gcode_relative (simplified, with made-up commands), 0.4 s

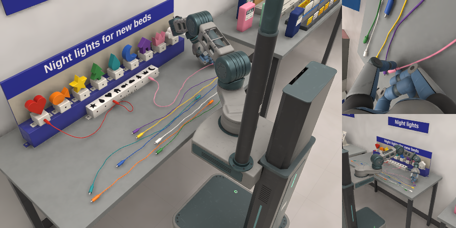R 468 -399 16, -51 -27 -82, 86 -20 -47, 3, tips 0 -21 156, -16 0 128, 0 1 145, 22 0 96. Base. Camera -391 924 1056, 49 -56 -67, -75 -66 0

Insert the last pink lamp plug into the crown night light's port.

G91 G1 X11.6 Y18.7 Z30.5 A-0.5 B-2.1 C13.5 S0.0
